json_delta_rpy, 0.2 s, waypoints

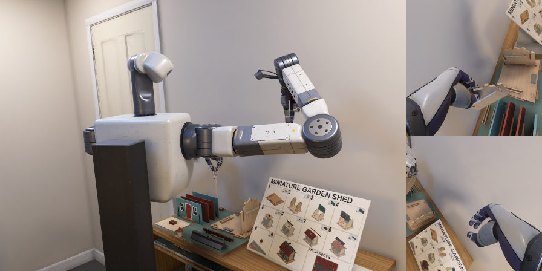R 364 -423 509, 0 0 -100, 100 0 0, 14, tips 15 32 124, 23 61 126, 6 61 125, -10 40 66, -21 39 59. L 559 -38 257, 5 -5 -100, -40 91 -6, 0, tips 15 -40 124, 24 -54 126, 6 -55 125, -10 -43 56, -22 -42 51. Base. Camera -943 -630 668, 91 39 -15, 38 -92 -7

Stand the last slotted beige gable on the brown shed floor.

{"right": {"position": {"x": -0.7, "y": 0.2, "z": -0.1}, "rotation": {"roll": 0.0, "pitch": -0.1, "yaw": 0.0}, "grip": 0.16, "thumb": {"thumb_x": 0.1, "thumb_y": -0.2, "thumb_z": 0.0}, "index": {"index_x": 0.0, "index_y": 0.7, "index_z": 0.0}, "middle": {"middle_x": 0.0, "middle_y": 0.6, "middle_z": 0.0}, "ring": {"ring_x": -0.1, "ring_y": 0.0, "ring_z": -0.3}, "little": {"little_x": -0.3, "little_y": 0.0, "little_z": -0.7}}, "left": {"position": {"x": -24.3, "y": -30.7, "z": -3.3}, "rotation": {"roll": 0.6, "pitch": -0.9, "yaw": -18.5}, "thumb": {"thumb_x": 2.0, "thumb_y": -16.8, "thumb_z": -6.5}, "index": {"index_x": -2.2, "index_y": 8.0, "index_z": -3.4}, "middle": {"middle_x": -0.3, "middle_y": 7.3, "middle_z": -3.7}, "ring": {"ring_x": -0.3, "ring_y": 0.6, "ring_z": 0.1}, "little": {"little_x": 0.5, "little_y": 0.2, "little_z": 0.2}}, "base": {"forward": 0.2, "left": 0.3, "turn_left": 0.0}}
